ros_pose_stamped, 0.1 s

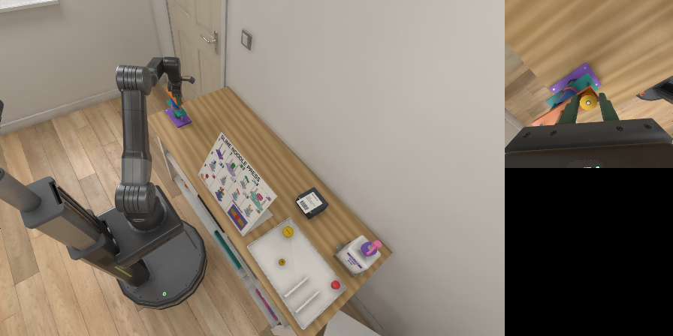R 498 495 948, 0 0 -100, -49 -87 0, 37. Base. Camera 73 -548 1928, 42 38 -83, 78 -61 11
pose: {position: {x: 0.4981, y: 0.4948, z: 0.9481}, orientation: {x: 0.967, y: -0.255, z: -0.001, w: 0.001}}
gripper: {position: 0.0371}
base: {forward: 0.0000, left: 0.0000, turn_left: 0.000}

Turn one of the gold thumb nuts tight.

pose: {position: {x: 0.4979, y: 0.4948, z: 0.9483}, orientation: {x: 0.978, y: -0.208, z: -0.001, w: -0.003}}
gripper: {position: 0.0201}
base: {forward: 0.0002, left: 0.0002, turn_left: 0.000}
